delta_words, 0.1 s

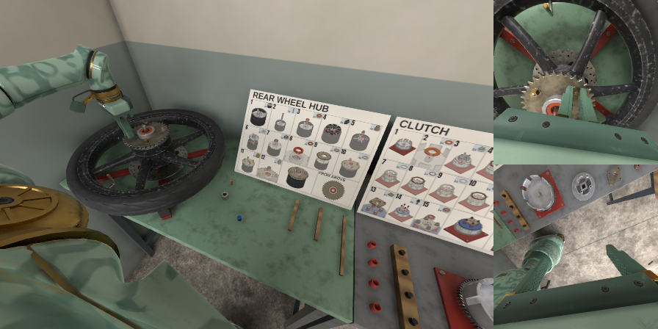R 522 188 -167, 0 100 1, 82 0 -57, 110. L -396 364 514, 0 100 0, -77 0 64, 12. Base. Head 35 45. Camera 530, 0 71 71, 100 0 0

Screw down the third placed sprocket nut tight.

R right 0 L left 1 up 1 near 1 cw 28 close 5 B500500500 E499500
